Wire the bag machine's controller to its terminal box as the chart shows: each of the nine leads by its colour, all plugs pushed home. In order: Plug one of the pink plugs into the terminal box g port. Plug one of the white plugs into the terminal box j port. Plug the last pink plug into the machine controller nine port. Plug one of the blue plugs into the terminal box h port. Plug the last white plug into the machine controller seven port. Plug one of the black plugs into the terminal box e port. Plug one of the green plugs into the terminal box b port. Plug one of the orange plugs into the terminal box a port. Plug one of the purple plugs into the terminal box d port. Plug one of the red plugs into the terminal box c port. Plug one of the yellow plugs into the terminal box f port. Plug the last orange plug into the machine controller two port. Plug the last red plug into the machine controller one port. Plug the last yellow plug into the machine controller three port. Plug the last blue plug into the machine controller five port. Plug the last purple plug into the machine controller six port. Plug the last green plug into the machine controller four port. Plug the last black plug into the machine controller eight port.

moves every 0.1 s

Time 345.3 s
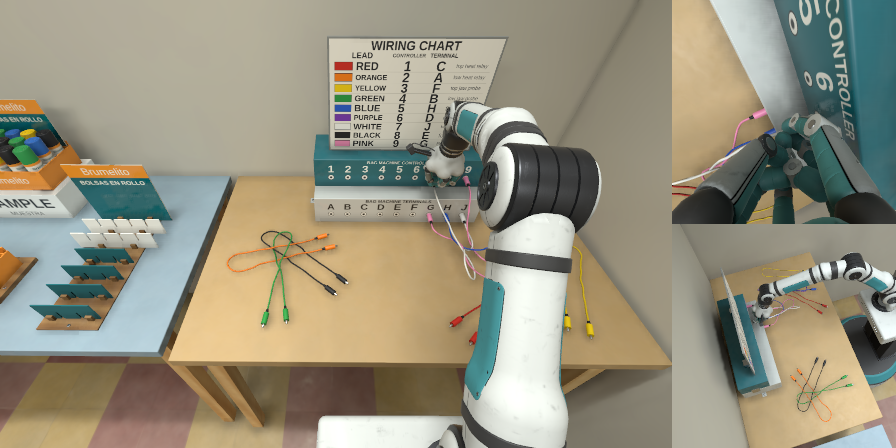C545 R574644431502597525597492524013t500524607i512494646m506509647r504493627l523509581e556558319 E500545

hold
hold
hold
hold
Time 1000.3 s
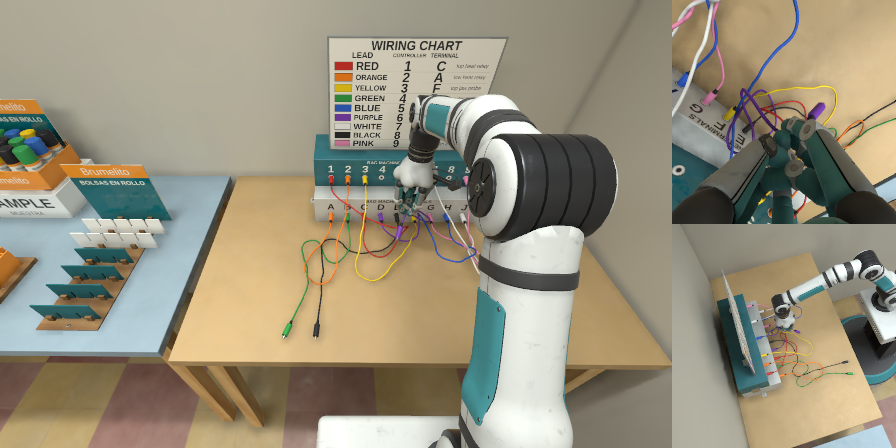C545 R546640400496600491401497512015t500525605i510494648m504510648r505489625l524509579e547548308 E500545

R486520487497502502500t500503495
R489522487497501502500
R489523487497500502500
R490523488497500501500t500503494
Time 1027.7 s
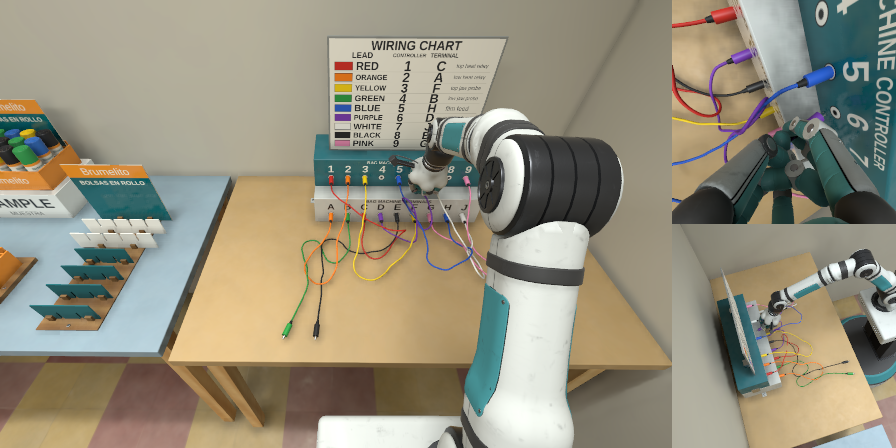C545 R561647426500594534596489528018t500525606i510497646m510512647r505490625l523510579e551550310 E500545

R500499502501505500500
R499500504502510500500
R498500505503512500500
R498500504502511500500
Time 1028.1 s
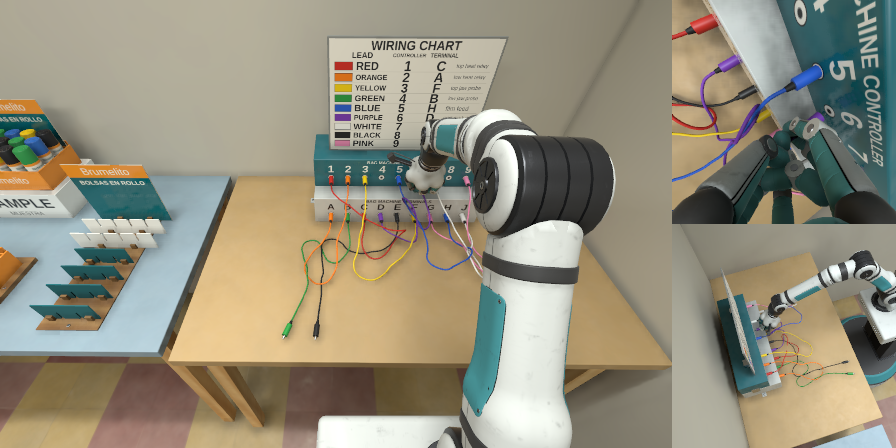C545 R561648428506593537598489514018t500525604i510497646m510512647r504490625l523510579e550551311 E500545

R499499502501506500500
hold
hold
R501499499
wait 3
R501500499
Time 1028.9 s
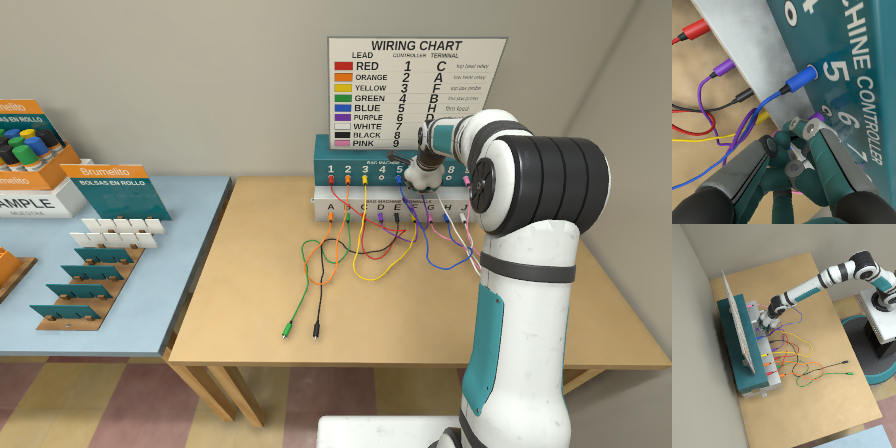C545 R561648429507593537599489510018t500525605i510497646m510512647r505490625l523510579e550551311 E500545

R501500500
hold
hold
hold
R501499500
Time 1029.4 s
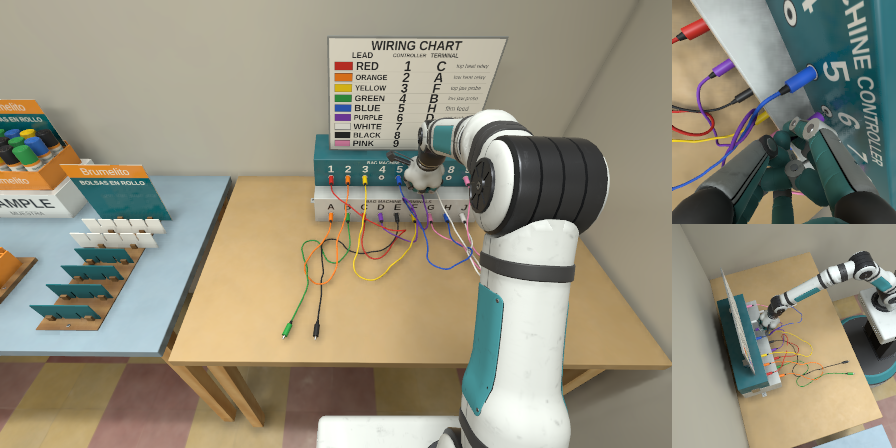C545 R561648429507593537599489510018t500525604i510497646m510512647r504490625l523510579e550551311 E500545

hold
R501499501
R501499501
R500499501
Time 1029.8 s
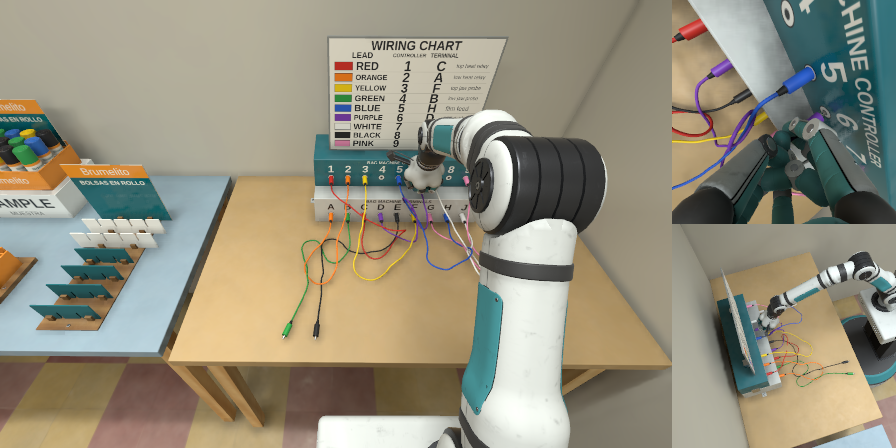C545 R561648430507593537599489510018t500525606i510497646m510512647r505490625l523510579e550552312 E500545

R500499502
hold
hold
hold
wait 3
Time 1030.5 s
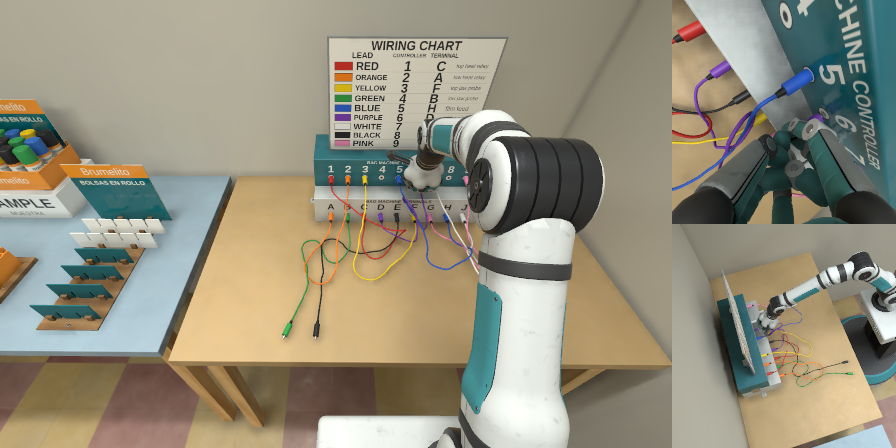C545 R561648430507593537599489510018t500525606i508497645m509512647r505490625l524509579e550552313 E500545

hold
Ri495501499m496495499
Ri494502499
Rt500503494i494502499
Rt500503494i495504499m498493499
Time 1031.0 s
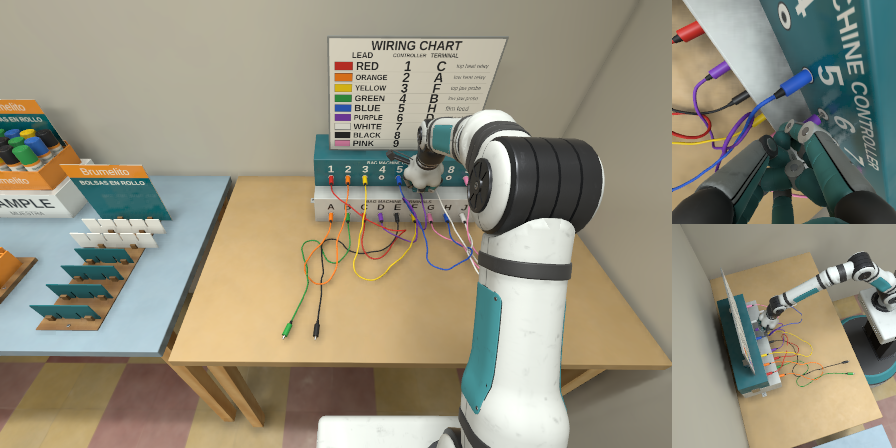C545 R561648430507593537599489510016t500525605i505496646m505511648r504490625l523510579e550552312 E500545

Ri498506500m501491499
Rt500503494i500507500m503489498
hold
R501499499
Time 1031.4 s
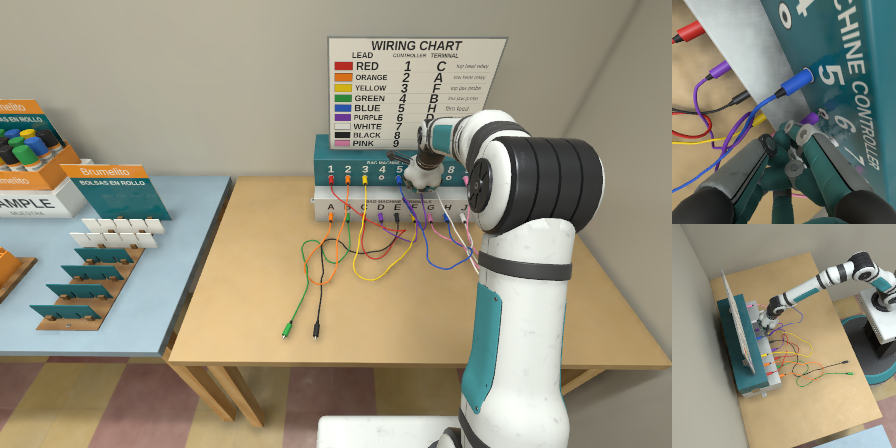C545 R561648430507593537599489510016t500525605i506496648m506510649r504490625l523509579e550552313 E500545

Rt500503494i507502501m501497498
Rt500503494i508503501m502497498
Ri509505501m503497498
Ri509507501m503495497
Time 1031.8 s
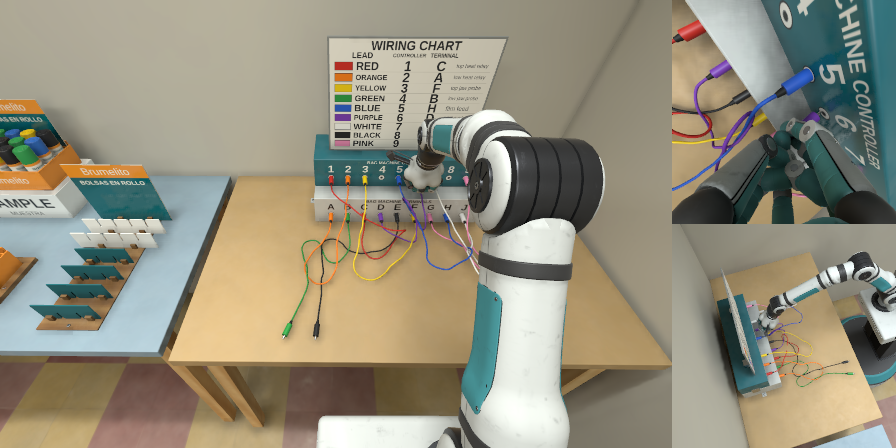C545 R561648430507593537599489510016t500525605i508496646m507510648r505490625l523510579e550552313 E500545

Ri508508500m501491495
R501499501500498500500t500503495i508509501m498488494
R501499502500497500500
R502499502501496500500
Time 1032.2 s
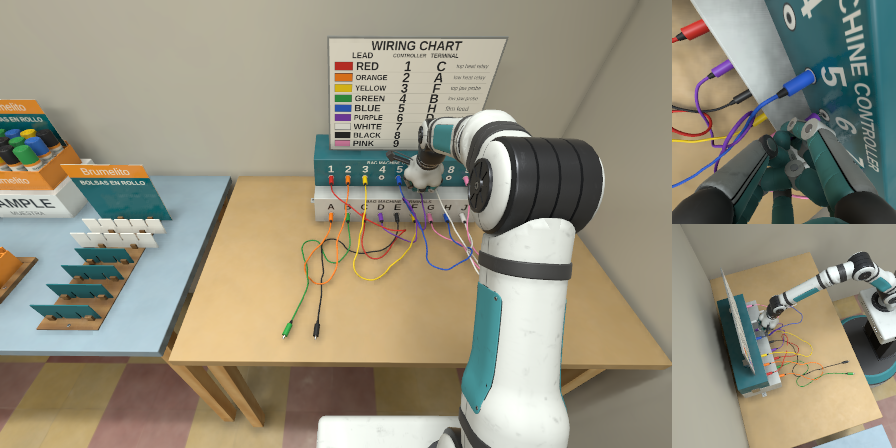C545 R561648431506593537598489514015t500525604i508496645m506509647r504490625l523510579e550552313 E500545

R502499503501495500500t500503494i498502501m498497500
R502499503500495500500t500503494i495504499m497495499
R502500503500496500500i495506499m498493499
Rt500503494i498509499m500490497
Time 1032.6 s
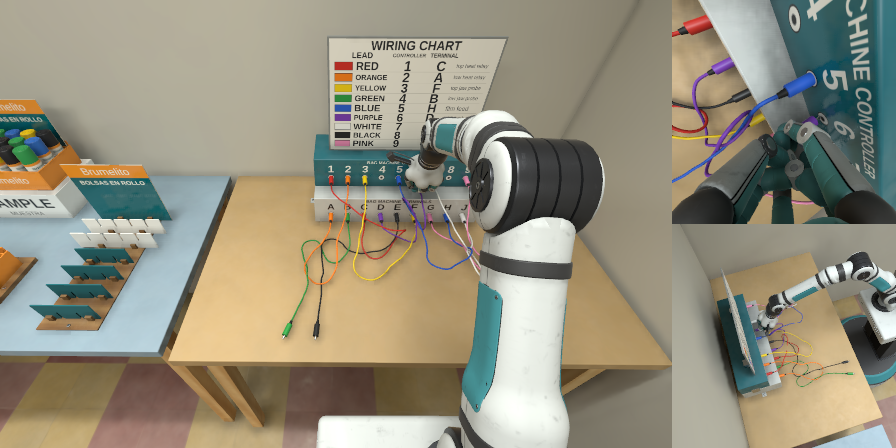C545 R561648431503593537597489520014t500525605i504495646m502509648r504489624l524509579e550553313 E500545

Rt500503495i502510500m504489497
Ri505510501m505489496
hold
hold
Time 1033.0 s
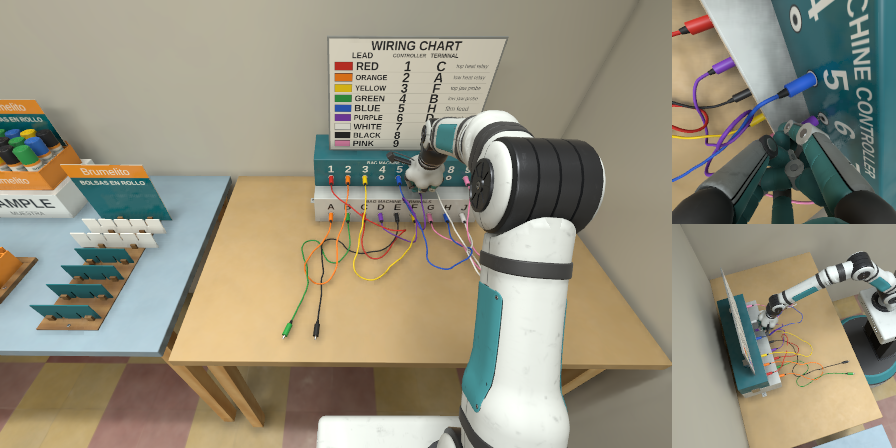C545 R561648431503593537597489520014t500525604i505495646m502508647r504490625l523510579e551553313 E500545

hold
hold
R501498499
R501498497
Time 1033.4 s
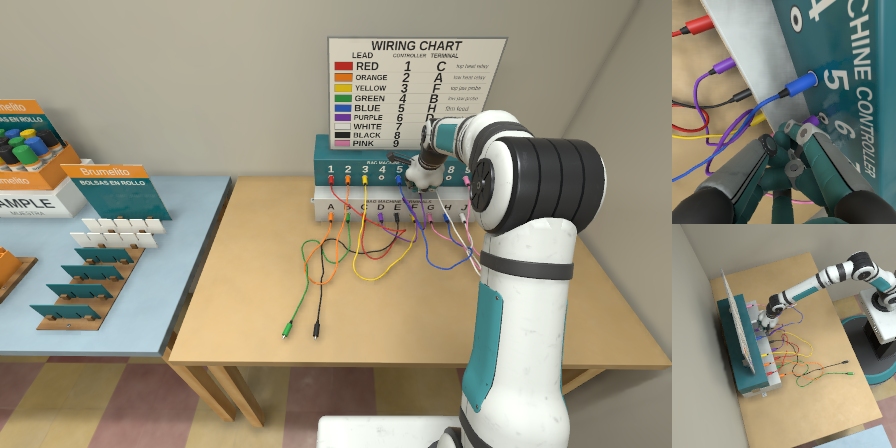C545 R561648431503593537597489520014t500525606i506496647m504508648r504489625l524509579e551552313 E500545

R501499496
R501499496
R501499497
hold
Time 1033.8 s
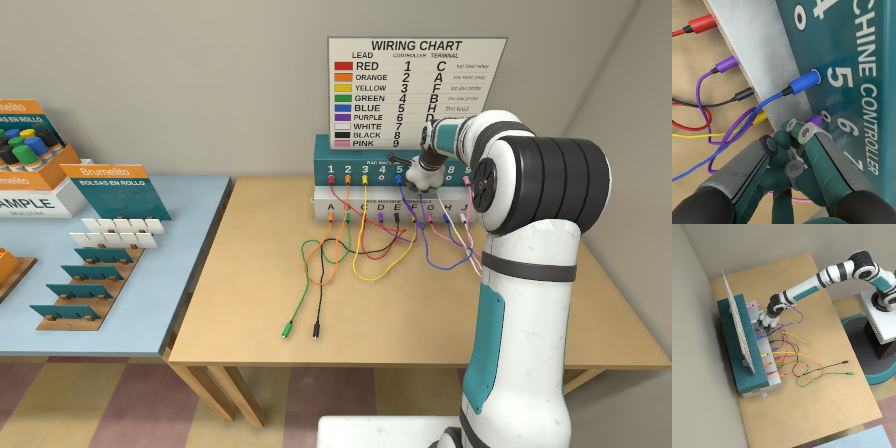C545 R561648430503593537597489520015t500525605i508496648m506508648r504490625l523510579e550552312 E500545

R501499498
hold
R501499499
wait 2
R501499498
R501499497
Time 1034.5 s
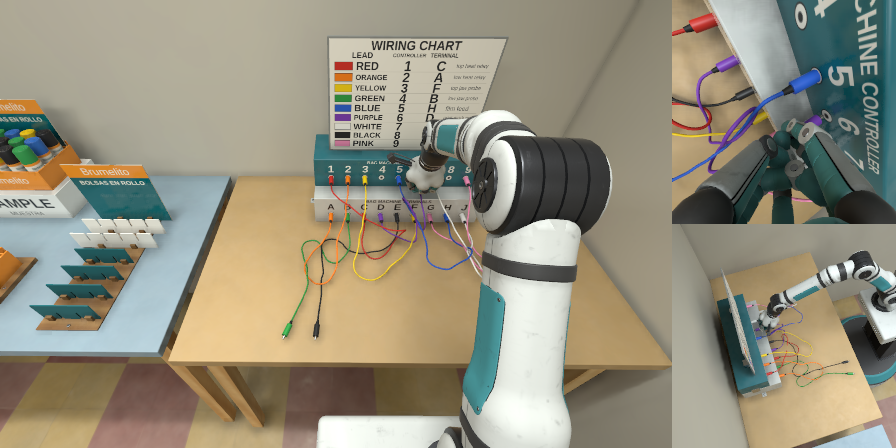C545 R561648429503593537597489520015t500525605i509496648m506508648r504490625l523510579e551551312 E500545

hold
hold
hold
R500499499503500500500
